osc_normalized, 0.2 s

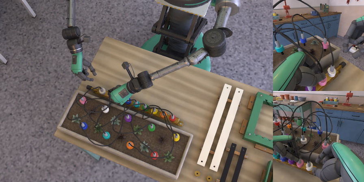R 626 -228 140, 0 57 -82, 100 1 0, 5, tips 15 32 125, 15 61 126, 7 44 75, -10 40 66, -21 39 59. L 653 -128 87, -13 -56 -82, -94 34 -8, 0, tips 21 -39 125, 16 -55 127, 7 -44 67, -10 -41 60, -22 -40 55. Base. Camera 1035 269 1413, -31 -20 -93, -40 92 -7

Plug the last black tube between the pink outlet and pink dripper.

[0.000, 0.000, 0.000, 0.000, 0.000, 0.000, 0.90, 0.000, 0.000, 0.000, 0.000, 0.000, 0.000, 0.000, 0.000, 0.000, 0.000, 0.000, 0.000, 0.000, 0.000, 0.000, 0.000, -0.003, 0.112, 0.000, 0.000, 0.000, 1.00, 0.000, 0.000, 0.000, 0.000, 0.000, 0.000, 0.000, 0.000, 0.000, 0.000, 0.000, 0.000, 0.000, 0.000, 0.000, 0.000, 0.000, 0.000]
